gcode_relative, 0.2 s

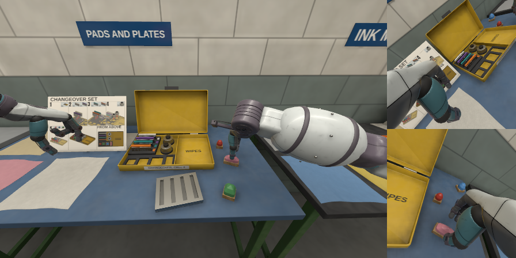R 737 -182 921, 0 0 -100, 94 -34 0, 43, tips 22 26 153, 30 90 154, 6 90 154. L 652 470 1025, 1 0 -100, -94 35 -1, 39, tips 21 -17 153, 21 -99 155, 8 -54 93. Base. Camera 258 0 1302, 88 0 -48, 0 -100 0

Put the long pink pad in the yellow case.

T1 G91 G1 X0.1 Y0.2 Z-0.8 A0.2 B-0.1 C-0.1 S43.6
T2 G91 G1 X0.0 Y0.0 Z0.0 A0.0 B0.0 C0.0 S39.6
